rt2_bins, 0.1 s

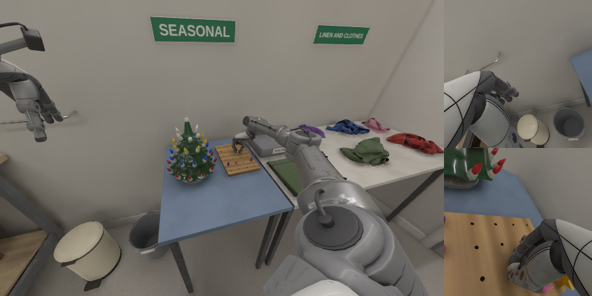R 705 -633 37, 0 0 -100, 91 41 0, 5, tips 17 40 134, 26 64 136, 7 60 134, -11 43 70. L 628 72 444, 0 0 -100, -100 0 0, 104, tips 9 10 133, 25 -112 135, 6 -113 135, -11 -113 131. Base. Head -37 33. Camera 127 -56 590, 66 -51 -55, -61 -80 0

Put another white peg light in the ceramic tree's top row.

0 128 128 128 128 128 128 255 128 128 128 128 127 128 128 128 128 128 128 127 128 128 128 128 128 128 0 128 128 128 128 128 128 128 128 128 128 128 128 128 128 128 128 128
